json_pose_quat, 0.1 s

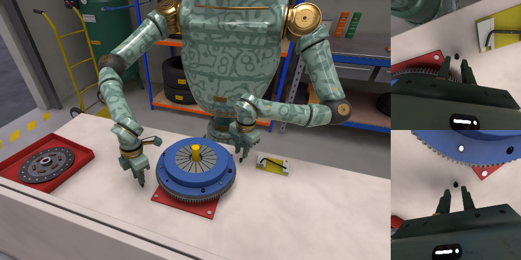R 510 -189 53, 0 -1 -100, 50 86 0, 26. L 269 127 53, 0 1 -100, 52 85 1, 26. Base. Camera 922 168 642, -75 -27 -60, -33 94 -1
{"right": {"position": [0.510, -0.189, 0.053], "rotation": [0.002, 0.261, 0.965, -0.002], "gripper": 0.026}, "left": {"position": [0.269, 0.127, 0.053], "rotation": [0.001, -0.270, -0.963, -0.006], "gripper": 0.026}, "base": [0.000, 0.000, 0.000]}

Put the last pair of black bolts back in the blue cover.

{"right": {"position": [0.510, -0.188, 0.053], "rotation": [0.004, 0.262, 0.965, -0.002]}, "left": {"rotation": [0.003, -0.269, -0.963, -0.006]}}
